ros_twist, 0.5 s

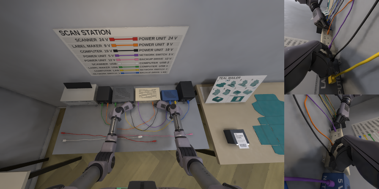R 514 -161 37, 58 7 -81, 11 98 16, 0, tips 14 43 109, 22 63 109, 5 45 62, -12 43 56, -28 40 51. L 509 116 36, 63 -2 -77, -18 97 -17, 0, tips 15 -42 108, 22 -62 110, 5 -46 62, -12 -43 55, -28 -41 51. Base. Head 0 66. Camera 219 0 934, 41 0 -91, 0 -100 0

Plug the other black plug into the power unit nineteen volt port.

right_twist: {linear: {x: 0.034, y: 0.001, z: 0.006}, angular: {x: 0.00, y: 0.00, z: 0.00}}
right_gripper: {position: 0.000}
right_thumb: {thumb_x: 0.002, thumb_y: 0.008, thumb_z: -0.008}
right_index: {index_x: -0.002, index_y: -0.008, index_z: -0.008}
right_middle: {middle_x: 0.000, middle_y: 0.000, middle_z: 0.000}
right_ring: {ring_x: 0.000, ring_y: 0.000, ring_z: 0.000}
right_little: {little_x: 0.000, little_y: 0.000, little_z: 0.000}
left_twist: {linear: {x: 0.033, y: -0.001, z: 0.005}, angular: {x: 0.00, y: 0.00, z: 0.00}}
left_gripper: {position: 0.000}
left_thumb: {thumb_x: 0.000, thumb_y: 0.000, thumb_z: 0.000}
left_index: {index_x: 0.000, index_y: 0.000, index_z: 0.000}
left_middle: {middle_x: 0.000, middle_y: 0.000, middle_z: 0.000}
left_ring: {ring_x: 0.000, ring_y: 0.000, ring_z: 0.000}
left_little: {little_x: 0.000, little_y: 0.000, little_z: 0.000}
cmd_vel: {linear: {x: -0.001, y: 0.000}, angular: {z: 0.000}}
head: {pan: 0.00, tilt: 0.00}
